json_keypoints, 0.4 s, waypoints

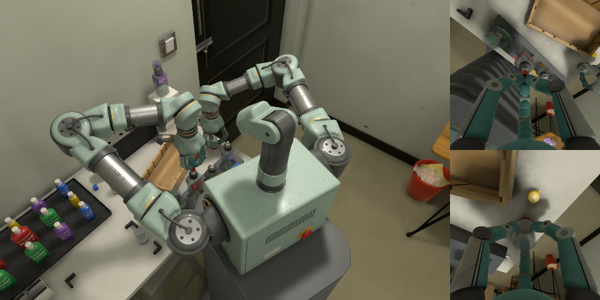R 510 -98 934, 0 0 -100, 37 -93 0, 29, tips 0 -22 146, 19 11 146, -21 12 146. L 319 77 1112, 0 0 -100, 100 1 0, 3, tips 0 9 147, 9 -5 147, -8 -5 147. Base. Camera -306 306 1958, 56 -31 -77, -51 -86 -2
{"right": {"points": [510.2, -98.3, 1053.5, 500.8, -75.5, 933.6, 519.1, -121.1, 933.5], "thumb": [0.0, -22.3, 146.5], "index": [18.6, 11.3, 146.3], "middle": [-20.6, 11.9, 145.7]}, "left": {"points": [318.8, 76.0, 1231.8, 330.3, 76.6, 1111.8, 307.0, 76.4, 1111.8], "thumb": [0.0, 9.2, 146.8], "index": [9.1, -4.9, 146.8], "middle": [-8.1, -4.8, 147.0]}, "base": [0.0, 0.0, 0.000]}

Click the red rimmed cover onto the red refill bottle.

{"right": {"points": [510.2, -97.8, 1053.6, 503.5, -81.8, 933.6, 516.4, -114.0, 933.6], "thumb": [0.0, -12.5, 142.7], "index": [7.5, 3.3, 141.3], "middle": [-10.2, 5.3, 140.7]}, "left": {"points": [318.5, 76.7, 1215.7, 328.2, 77.2, 1095.6, 308.2, 77.0, 1095.7], "thumb": [0.0, -6.5, 139.5], "index": [-9.3, 5.8, 136.6], "middle": [10.3, 6.6, 135.8]}}
